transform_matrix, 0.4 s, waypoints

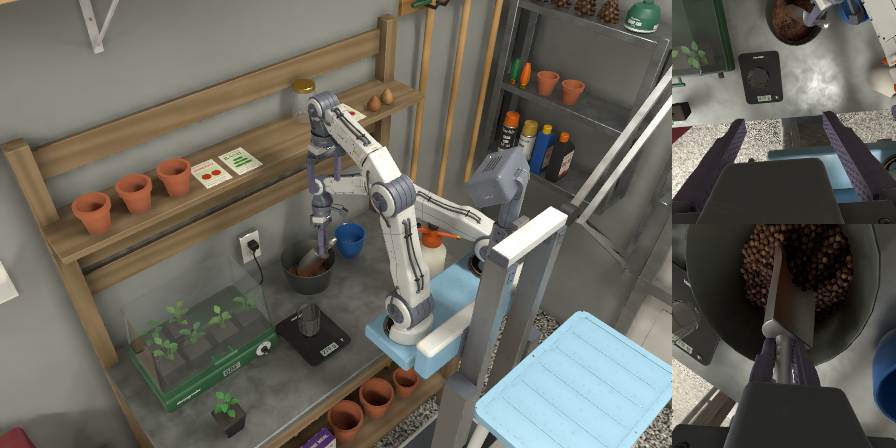R 779 81 136, -28 20 -94, 40 -86 -31, 17. L 635 185 567, 0 0 -100, 0 -100 0, 80. Camera -365 992 1521, 58 -49 -65, -65 -76 0
right matrix: 0.869 0.404 -0.284 0.779 0.467 -0.860 0.204 0.081 -0.162 -0.310 -0.937 0.136; gripper: 0.017
left matrix: 1.000 0.000 0.000 0.635 0.000 -1.000 0.000 0.185 0.000 0.000 -1.000 0.567; gripper: 0.080

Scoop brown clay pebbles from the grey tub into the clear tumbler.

right matrix: 0.756 0.635 -0.158 0.790 0.649 -0.759 0.056 0.069 -0.084 -0.145 -0.986 0.132; gripper: 0.000
